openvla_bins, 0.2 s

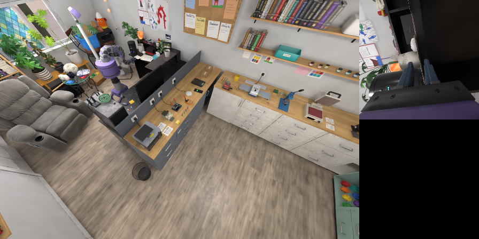R -1029 -1412 2767, 64 -64 43, 0 56 83, 28. Base. Camera 1501, 0 -56 -83

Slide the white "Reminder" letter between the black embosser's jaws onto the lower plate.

134 122 132 129 126 127 76 128 128 128
